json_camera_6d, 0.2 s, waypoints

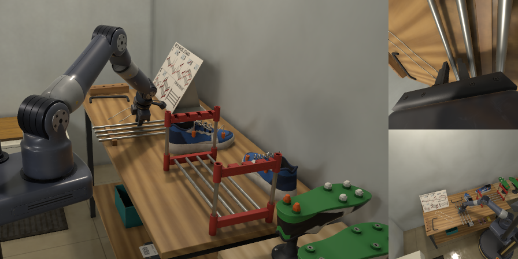R -246 -31 1906, -24 60 76, 30 79 -53, 23. Base. Camera 765, 5 -92 -39
{"arm": {"position": [-0.246, -0.031, 1.906], "rotation": [0.924, -0.105, 0.368, 0.301, 0.793, -0.530], "gripper": 0.023}, "base": [0.000, 0.000, 0.000]}

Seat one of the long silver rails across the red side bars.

{"arm": {"position": [-0.246, -0.029, 1.909], "rotation": [0.924, -0.106, 0.367, 0.301, 0.794, -0.528], "gripper": 0.023}, "base": [0.000, 0.000, 0.000]}
